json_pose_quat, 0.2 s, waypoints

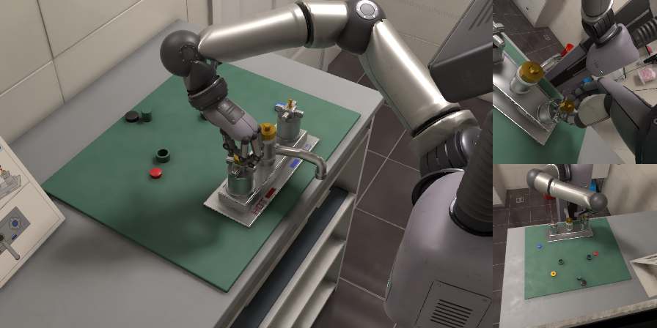R 412 -111 124, 0 0 -100, -99 17 0, 21, tips 13 21 104, 20 55 105, 5 54 105, -8 34 56. Camera 148 544 815, 26 -66 -71, -93 -37 1
{"arm": {"position": [0.412, -0.111, 0.124], "rotation": [0.000, 0.644, -0.765, 0.000], "gripper": 0.021, "thumb": [0.013, 0.021, 0.104], "index": [0.020, 0.055, 0.105], "middle": [0.005, 0.054, 0.105], "ring": [-0.008, 0.034, 0.056]}}

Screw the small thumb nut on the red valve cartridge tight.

{"arm": {"position": [0.413, -0.111, 0.125], "rotation": [0.000, 0.608, -0.794, 0.001], "gripper": 0.003, "thumb": [0.015, 0.041, 0.098], "index": [0.019, 0.048, 0.103], "middle": [0.005, 0.047, 0.102], "ring": [-0.008, 0.034, 0.053]}}
